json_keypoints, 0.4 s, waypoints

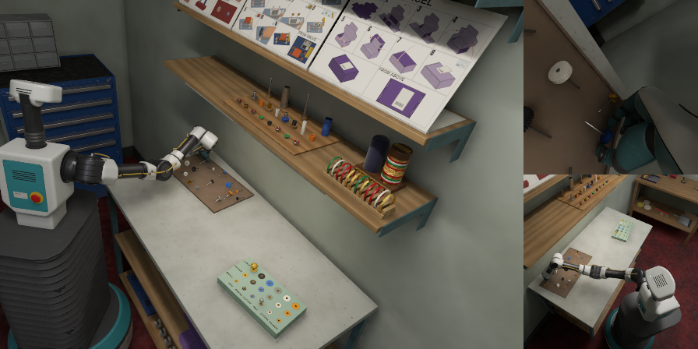R 657 -522 23, 23 -25 -94, 74 68 0, 16, tips 15 25 124, 15 69 126, 7 43 74, -10 40 66, -22 39 60. Base. Camera -1106 -809 1189, 82 -1 -57, 7 -99 13
{"arm": {"points": [629.4, -491.3, 135.7, 643.9, -534.0, 23.1, 670.3, -509.7, 23.0], "thumb": [15.2, 25.0, 124.5], "index": [14.9, 68.7, 125.9], "middle": [6.6, 43.2, 73.7], "ring": [-9.7, 40.1, 65.8], "little": [-21.5, 39.1, 59.5]}, "base": [0.0, 0.0, 0.000]}

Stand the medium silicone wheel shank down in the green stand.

{"arm": {"points": [629.5, -492.1, 135.0, 649.8, -529.3, 22.3, 664.5, -515.8, 22.2], "thumb": [15.2, 32.4, 124.5], "index": [16.2, 56.7, 125.9], "middle": [6.5, 43.4, 73.3], "ring": [-9.7, 40.0, 65.8], "little": [-21.1, 39.1, 59.0]}}
